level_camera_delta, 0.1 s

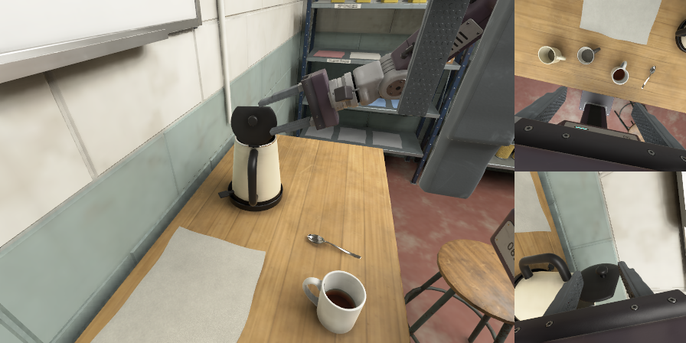R 28 244 568, -89 40 23, -38 -91 15, 60. L 126 86 176, 0 100 0, 31 0 95, 110. Camera 555, -1 57 82, 100 1 0

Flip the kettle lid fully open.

R535479484500500500500 L500500500500500500500
